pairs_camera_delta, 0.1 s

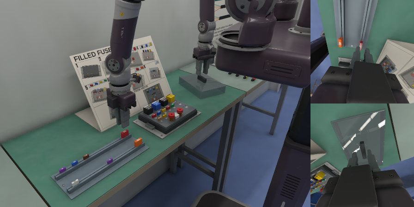R 233 -158 1222, -1 87 49, 89 -21 39, 32. L -112 65 852, 0 86 50, -73 -35 59, 16. Base. Camera 554, 1 -87 -49

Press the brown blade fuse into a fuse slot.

R: position x=+0 y=+0 z=+0 rotation rx=+0.0 ry=+0.0 rz=+0.0 | L: position x=-38 y=+22 z=-31 rotation rx=-0.5 ry=-0.2 rz=+0.4 | base forward=+0 left=+0 turn_left=+0.0
